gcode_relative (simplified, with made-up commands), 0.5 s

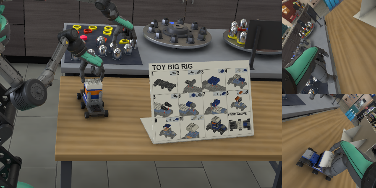R 433 92 125, 0 -2 -100, 98 18 0, 38, tips 15 11 124, 15 83 125, 6 45 63, -10 43 56, -22 42 51. L 580 307 197, -1 0 -100, -98 -19 1, 49, tips 15 -3 124, 15 -90 125, 6 -44 74, -10 -40 66, -21 -39 59. Base. Camera 350 -1650 969, 15 88 -46, 99 -12 8

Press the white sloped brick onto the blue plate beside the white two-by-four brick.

T1 G91 G1 X0.1 Y0.2 Z-1.7 A0.0 B0.0 C0.0 S22.9
T1 M100 (thumb) 0.9 8.9 -3.9
T1 M100 (index) 1.4 -8.5 -4.0
T2 G91 G1 X0.0 Y0.0 Z0.0 A0.0 B0.0 C0.0 S48.9
